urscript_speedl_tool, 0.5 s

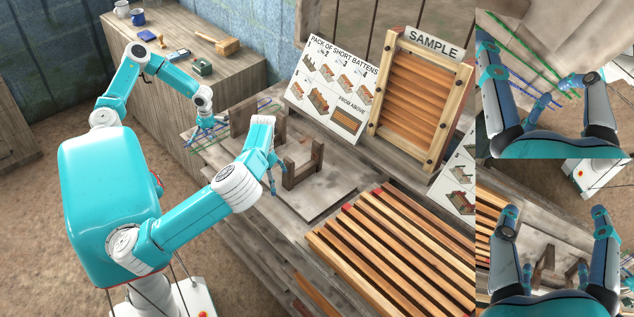R 24 1029 928, 0 100 0, -36 0 93, 126, tips 0 -73 123, 72 0 123, 0 72 123, -72 0 123. L -199 1234 1361, 0 100 1, 60 0 -80, 17, tips 0 15 112, 95 0 109, 0 -15 111, -96 0 109. Base. Camera 2093, -4 71 70, 100 6 0

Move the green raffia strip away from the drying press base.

speedl(in_tool([0.000, 0.000, 0.000, 0.00, 0.00, 0.00]), a=5) # right
rq_move(0) # right
set_thumb([0.000, 0.000, 0.000]) # right
set_index([0.000, 0.000, 0.000]) # right
set_middle([0.000, 0.000, 0.000]) # right
set_ring([0.000, 0.000, 0.000]) # right
speedl(in_tool([0.003, -0.001, 0.091, 0.00, 0.00, 0.00]), a=5) # left
rq_move(220) # left
set_thumb([0.000, 0.000, 0.000]) # left
set_index([0.000, 0.000, 0.000]) # left
set_middle([0.000, 0.000, 0.000]) # left
set_ring([0.000, 0.000, 0.000]) # left
set_base([0.000, 0.000, 0.000])
